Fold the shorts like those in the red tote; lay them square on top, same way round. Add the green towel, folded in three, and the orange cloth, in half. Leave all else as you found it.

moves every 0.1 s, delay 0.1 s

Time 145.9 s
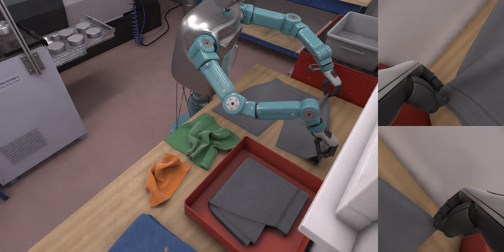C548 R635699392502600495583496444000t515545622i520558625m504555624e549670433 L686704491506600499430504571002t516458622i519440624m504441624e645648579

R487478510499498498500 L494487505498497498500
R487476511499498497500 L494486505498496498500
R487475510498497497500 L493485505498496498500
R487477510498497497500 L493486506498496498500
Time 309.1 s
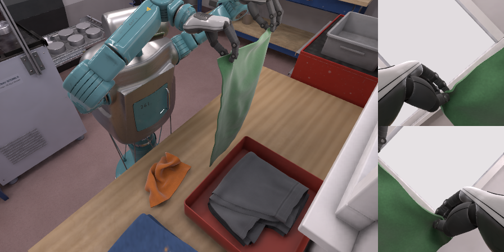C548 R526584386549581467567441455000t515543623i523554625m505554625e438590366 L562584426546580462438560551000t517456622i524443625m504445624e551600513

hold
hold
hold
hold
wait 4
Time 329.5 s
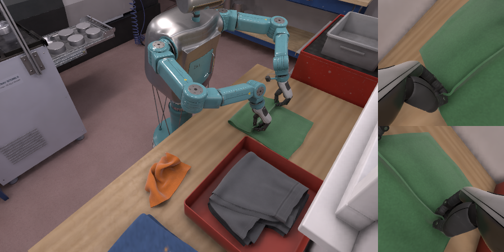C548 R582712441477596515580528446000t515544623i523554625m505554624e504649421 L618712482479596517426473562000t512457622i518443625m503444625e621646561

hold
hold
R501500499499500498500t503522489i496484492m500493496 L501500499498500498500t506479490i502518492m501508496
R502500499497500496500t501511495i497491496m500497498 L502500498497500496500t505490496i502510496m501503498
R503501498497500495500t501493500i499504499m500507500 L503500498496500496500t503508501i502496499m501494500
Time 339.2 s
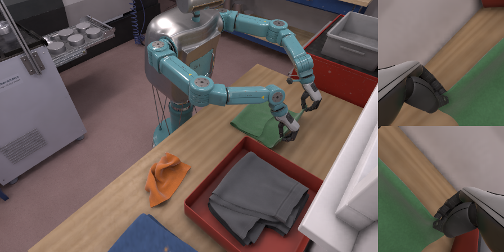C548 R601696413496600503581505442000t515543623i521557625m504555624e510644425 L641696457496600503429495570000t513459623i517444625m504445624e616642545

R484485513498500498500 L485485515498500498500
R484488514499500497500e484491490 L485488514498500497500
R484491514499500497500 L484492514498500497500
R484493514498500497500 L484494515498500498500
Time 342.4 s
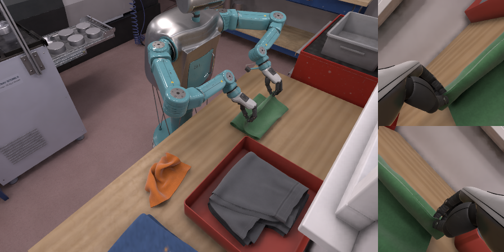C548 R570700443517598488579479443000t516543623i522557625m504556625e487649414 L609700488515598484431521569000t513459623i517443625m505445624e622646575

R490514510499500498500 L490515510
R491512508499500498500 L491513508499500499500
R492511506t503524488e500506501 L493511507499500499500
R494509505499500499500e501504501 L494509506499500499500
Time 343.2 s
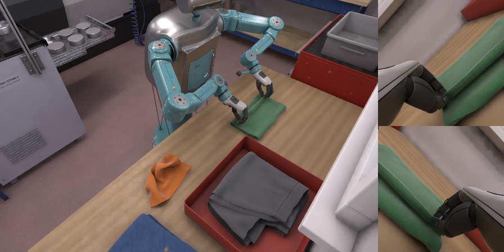C548 R563709449521597485578474443000t516543623i522557625m503556624e487656415 L603709493518596481432527568000t513459623i517443625m505445624e622653576

hold
R498500500501500501500m501492496 L499500501501500501500t505476489
R497499501502500503500t502517493i498486495m501495498 L498500502502500502500t504483493i503515494m500506498
R497499502502500504500t500499499i499499499m501503500 L497499503503500503500t503500499i504502498m500497500
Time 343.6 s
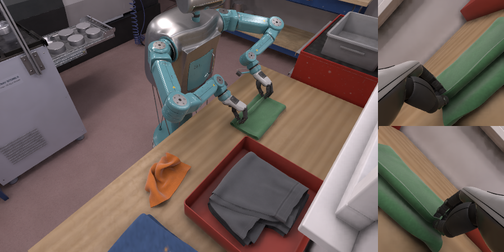C548 R563709450520597486578476443000t516543623i522557625m504556624e487656415 L603709494517597482431525568000t513459623i517443625m505445624e622653576

R497499503502500504500t500492501i499501500 L497499503503500503500t502506501i503499500m500496501
R496499503503500504500t500485501i500508500m500509500 L497499503503500503500t501513501i502491500m500490500
R496499503503500504500t500490502i500504501m500504501 L497499503503500504500t501509502i501494501m499495501e501493500
R497499502503500503500t500490501i500508500m500507501 L497498503503500504500t500510501i501491501m500493500
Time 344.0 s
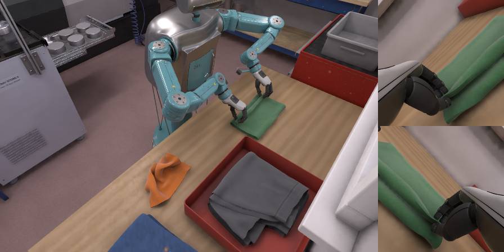C548 R561709451514598490580482442013t515533624i521561625m504562625e487654415 L601709495513598486430519569014t515467624i521439625m504438625e622652576

R497499502503500503500t500497500i500503500m500503500 L497498503503500503500t500503500i500497500m500498500
R497498502502500504500t500493500i500507500m500507500 L497498503503500503500t500507500i500493500m500493500
R496498503502500504500t500499500i500501500m500502500 L497498503503500503500t500501500i500499500m500498500
R497498503503500504500t500494500i500506500m500506500 L497498503503500503500t500506500i500494500m500494500
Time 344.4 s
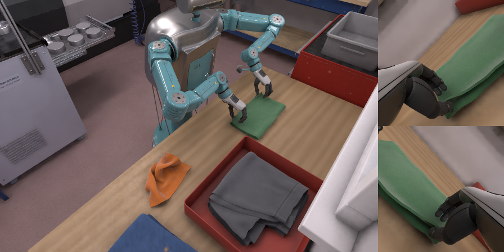C548 R560708452509599493580488442027t515526624i521568625m504568625e487653415 L600708497508599490430513570027t515474624i521432625m504432625e622650576

R497498502503500504500t500498500i500502500m500502500 L497498502504500503500t500502500i500498500m500498500
R497498502502500504500t500493500i500507500m500507500 L497498502504500503500t500508500i500493500m500493500
R496498502502500503500t500489500i500511500m500511500 L498498502503500503500t500511500i500489500m500489500
Rt500485500i500514500m500514500 L499499502t500514500i500486500m500486500
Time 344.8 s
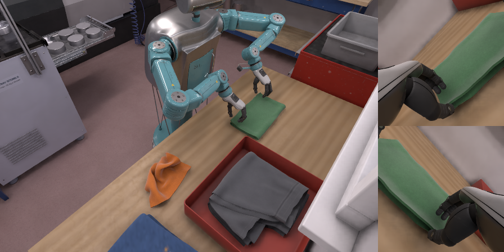C548 R558707453504600497581495441037t515521624i521573625m504573625e487652414 L598707498504600496429506570038t515479624i522427625m504427625e622648576

R499499501501500501500t500489500
hold
hold
hold
R502504501498500497500t500501500i500499500m500499500 L498503498498500498500t500499500i500502500m500501500
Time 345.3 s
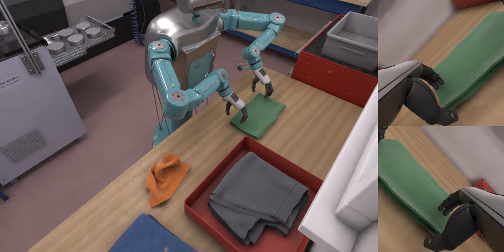C548 R558707453503600498581497441061t515509624i521585625m504585625e487652414 L598707498503600496429505570062t515491624i522414625m504414625e622648576

R504507503496500495500t500502500i500498500m500498500e505505503 L495506497496500496500t500498500i500503500m500503500
R504508504495500494500t500506500m500499500e506506503 L494508497495501495500t500494500m500501500
R503507504495500493500t500503500i500498500m500498500 L495507497494501494500t500497500m500502500
R501507503496500493500t500505500i500497500m500498500 L496507498494501494500t500495500i499503500m500502500
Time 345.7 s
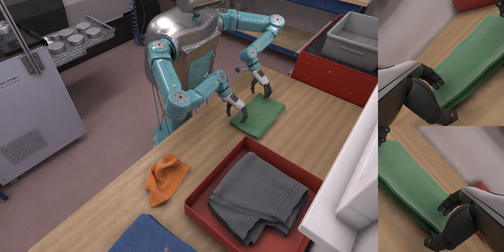C548 R559709454508599493580489442058t515511624i521584625m504584625e489653415 L597709497508599492430511570058t515489624i522417625m504416625e622650575

R501506502496500494500t501511499i500492499m500495499 L497505499494501495500t501489499i499508499m500505499
R500505501497500496500t500502500i500498500m500499500 L498505500t500498500i500502500m500501500
R500504500t500497500i500501500 L500505500499500499500t500503500i500499500
R500504500 L500504500500500499500m500499500
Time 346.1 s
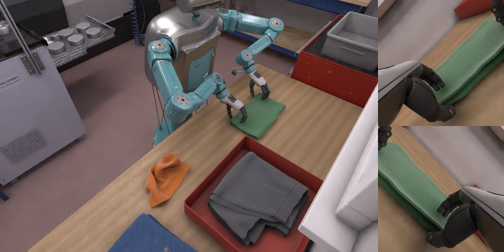C548 R560711455517598488579479443045t516519624i521578625m504580625e490657416 L596711497514598484432521570045t516481624i521422625m504420625e621654574

R500504500 L500503500
Rt500498500 Lt500502500
hold
Rt500498500 Lt500502500
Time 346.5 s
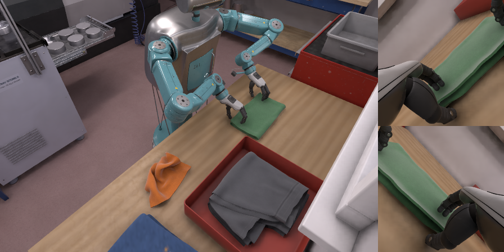C548 R560712455517598488579479443053t515514624i521581625m504582625e490658416 L596713496515598484432522570052t515486624i521419625m504419625e621655574

hold
Rt500497500 Lt500503500
Rt500501500i500499500m500499500 Lt500499500i500501500
R501502499t501507500i500496500m500498500 L501502499t500494500i500504500m500502500
R501502499499500499500t501514498i500491499m500495499 L501502499499500499500t501486499i500509500m500504500
R501502498499500498500t502524496i500485498m500492499 L502502499t502476496i500515498m500508499
R501501499499500498500t501522495i499485497m500491498 L502501499498500498500t502478495i500514497m500509498
R501500499499500498500t501513497i499489498m500492499 L501500499498500498500t499507501i500497500m500503500
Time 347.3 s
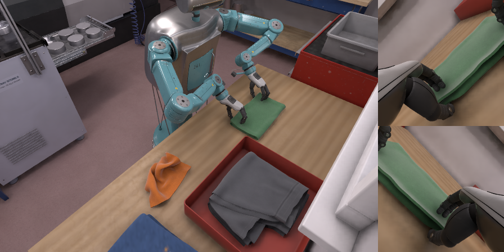C548 R560713455518598487579478443034t516526623i521573624m504577625e489658416 L596713496516597483432523570034t516474623i521428625m504422625e621656574

R501500500498500498500t500500501i500497500m500495500 L500500500498500498500t498513503i500494502m500501501
R501500499498500498500t499494503i500501502m500498501 L501500499498500498500t499508503i500497502m500498502
R501500499498500498500m500499501 L501500499498500498500t500494499i500506499m500501500e500500498
R501501499498500497500t499495502i500501501m500499501 L501501499498500498500t501486497i500510498m500503499e500500498
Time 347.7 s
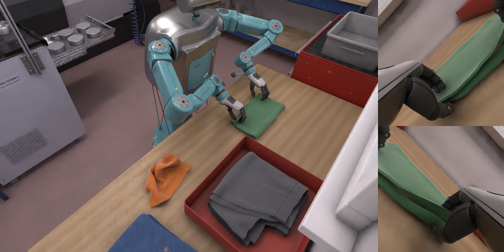C548 R561713454521597485578474443017t516535622i521565624m504570624e489659417 L597713496518596480433527569034t515476624i521428625m504426625e621656574

R501501500498500497500 L501501499497500498500t502479494i500514496m500507498
R500500500498500497500t500496501i500501500 L500500499497500497500
R500500499498500496500t500498500 L500500500497500497500t501483494i499512497m500507498
R501501499498500496500t500496501m500498500 L501501499497500497500t500489496i499509498m500505499
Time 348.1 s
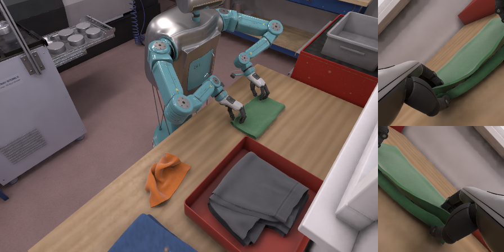C548 R561713454525595482577469444022t515530624i521566625m504569625e489660417 L597713495522595477434532568010t517460620i521439623m504431624e621657574

R501501499497500496500t500498500m500499500 L501501499496500496500t501486495i499512497m500506499
R501501500496500495500t500508498i500496499m500498499e503502501 L500501500496500496500t501487495
R501502500497500496500t501519494i500489497m500495498 L500501500497500496500t501484493i500513495m500506499
R502502499498500497500t503528490i500483495m500492497 L502501499498500497500t501485494i500513496
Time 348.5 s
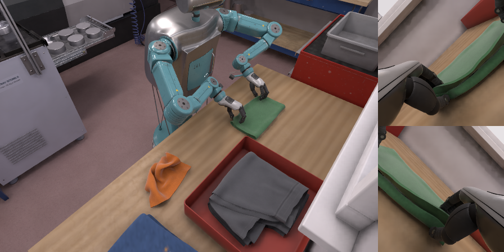C548 R562713454531593478575462446022t516530623i521566625m504567625e489662417 L597713495526592472436539566006t517459621i520440624m504436623e620659574

Lt502483493i500515495m500506499
R501502499i500487496m500493498 L502502499t501482492i500516494
Ri499486495 Lt501482492i500516494m500506498
Rt501518492i499485495m500493498 Lt501481492i499517494
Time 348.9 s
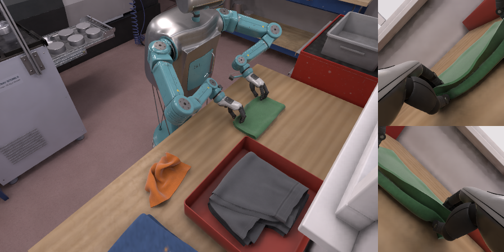C548 R562713453533591476574459446006t517541621i521561624m504563623e490662418 L598713494529591470437542565004t517458621i521440624m504438624e620660574

Rm500493498 Lt501480491m501506497
Rt501519492m500492498 Li498518493m501507498
Ri499484494 Lt501479491
R500501499t501520491
R500500499i499483494m501492497 L501500499t502479490i500519492m500507497
L501499499t502479490m500508497
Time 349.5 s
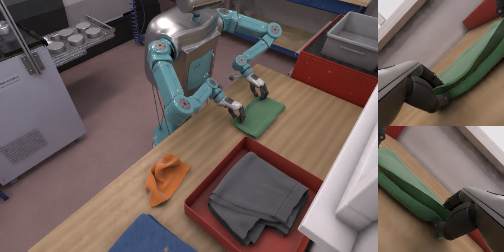C548 R562713453533591476574459447005t517541622i521561624m504562624e490662418 L598713494529591470437542565003t517457622i520440625m504438625e620660574

R500500499
Rt502521490i500483493m500492497 L500500500
hold
Lt500478489
hold
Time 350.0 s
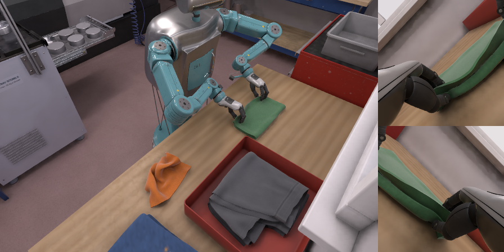C548 R562713453533591476574459446004t518541622i522560625m504561624e490662417 L598713494529591470437541565003t518458622i523440625m504439625e620660574

L500500500
R502495498500499501500i498483493 L501494498500499501500
R503488497501499501500 L503488497501498501500e503490497
R504483496501499501500 L505483495501499501500e503486497
R504481495501500501500 L505481494501500501500e503485499
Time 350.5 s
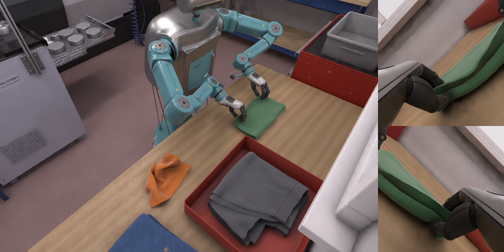C548 R563710452532592477575460447004t517541622i520560625m504561624e489660417 L599710493528592471435540565003t518458622i523440625m504439625e620659573

R506479494501500501500m501492497 L506480494e503486500
R506478494501500501500 L507479493e502485500
R507478493t502522490i500482493 L507478492501500501500
R507476492 L507476492
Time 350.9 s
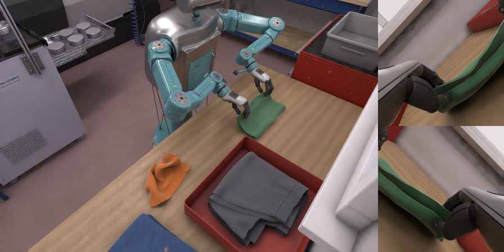C548 R565701450531593479576462447004t517541622i520560625m505560624e489654415 L601701491527592472435539565003t518458622i523440625m504439625e622652573

R508475491 L508475491
R510473489500501500500 L510473489
R511471488m500492497e499479498 L512470487
R512469486e498477498 L513468486e501478498
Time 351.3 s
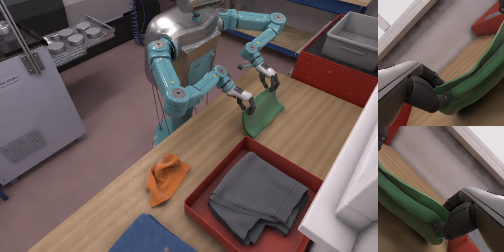C548 R569690446531593478575462446004t517541622i520560625m505560624e487648414 L605690486526592473435538565003t518458622i523440625m504439625e622646572

R513467484 L513467485e500478496
R513467484t502523490 L513467484e500480497
R512467485 L512467485e499482496
R510467486i500481493 L511468487500501499500e498483496
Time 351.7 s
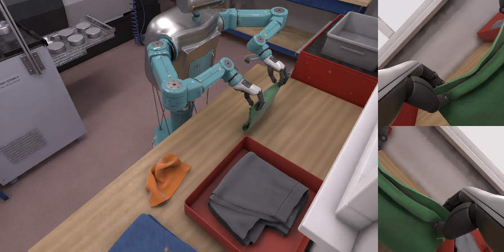C548 R574677439531593478575463446004t517541622i520560625m504560625e486639413 L610677480526593473435538565003t518458622i523440625m504439625e622638571

R509469488t502523489m500491496 L509469488e498484496
R508470489i500480492 L508469488499500499500e498485495
R507471490499500499500 L507471489e498486495
R506471490 L507471490498500499500e497487495
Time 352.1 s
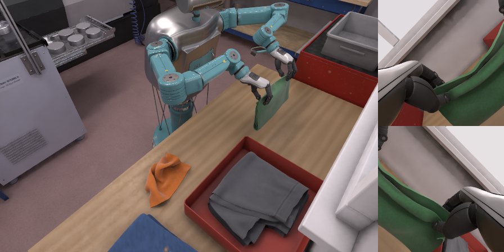C548 R578664434531593478575462446004t517541623i519560625m504560625e485632414 L614664475527592472435539566003t518458622i523440625m504439625e621631569

R506471490499500498500 L506471491i497520492e497487496
R505472491498500498500 L505471491498500498500
R504473491498500498500 L504473492498500498500
R503474492499500498500 L504474493498500498500
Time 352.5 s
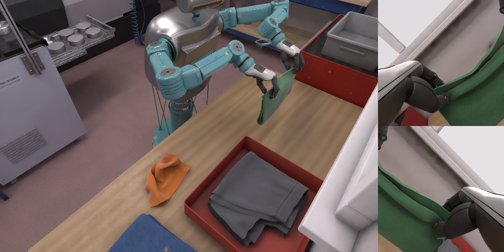C548 R580652430533591476574460447004t517541623i519560625m504560625e484627414 L616652471529591470436541565003t518458622i521440625m504439625e620625567

R502482495499500498500 L502483496m500508497
L500493498
hold
Lt501477489
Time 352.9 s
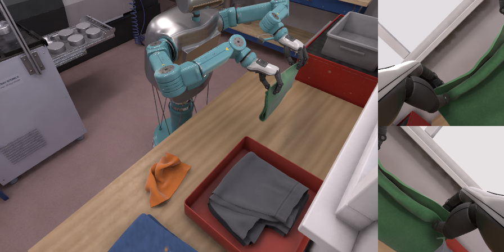C548 R581646428535591475574458447004t517541623i519560625m504560625e484624415 L617646469530590469437543564003t517458622i521440625m503440625e619622566

hold
hold
Lm501508496
hold
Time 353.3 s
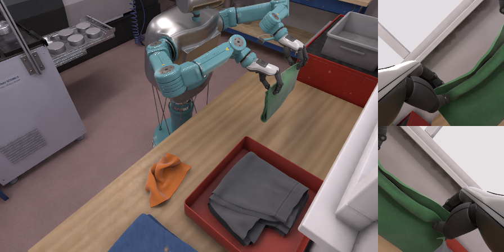C548 R581646428535591475574458447004t517541623i519560625m504560625e484624415 L617646469530590469437543564003t517458622i521440625m503440625e619623566

hold
hold
hold
hold
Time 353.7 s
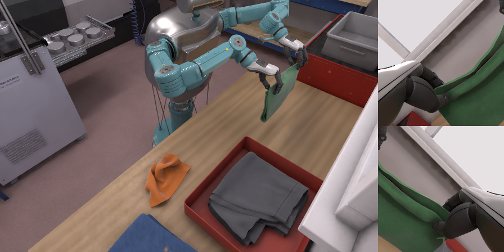C548 R581646428535591475574458447004t517541623i519560625m504560625e484624415 L617646469530590469437543564003t517458622i521440625m504440625e619623566

hold
hold
hold
hold
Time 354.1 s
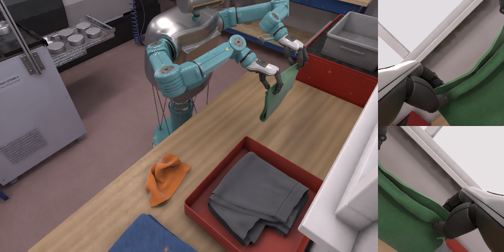C548 R581646428535591475574458447004t517541623i519560625m504560625e484624415 L617646469530590469437543564003t517458622i521440625m504440625e619623566

hold
hold
hold
hold
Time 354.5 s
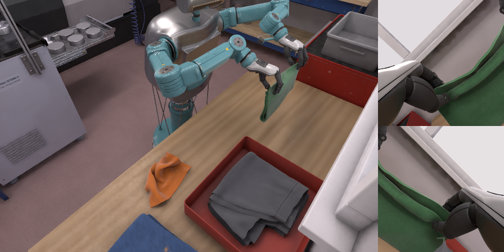C548 R581646428535591475574458447004t517541623i519560625m504560625e484624415 L617646469530590469437543564003t517458622i521440625m504440625e619623566

hold
hold
hold
hold
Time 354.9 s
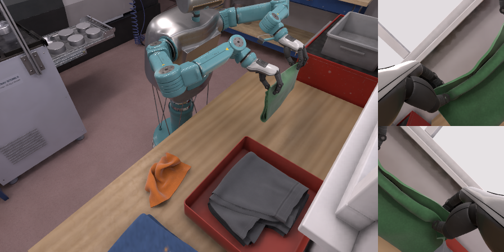C548 R581646428535591475574458447004t517541623i519560625m504560625e484624415 L617646469530590469437543564003t517458622i521440625m504440625e619623566

hold
hold
B500499500
B500495500
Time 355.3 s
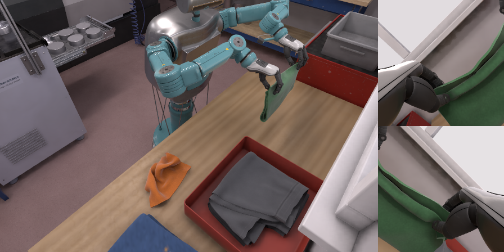C548 R581646428535591475574458447004t517541623i519560625m504560625e484624415 L617646469530590469437543564003t517458622i521440625m504440625e619623566

B500487500
B500478500
B500469500
B500461499
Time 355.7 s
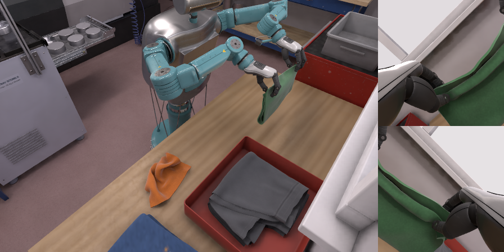C548 R576646423534591475574458447004t517541623i519560625m504560625e480624411 L613646464529590469437543564003t517458622i521440625m504440625e616623562

B500454499
B500448500
B500442500
B500437500
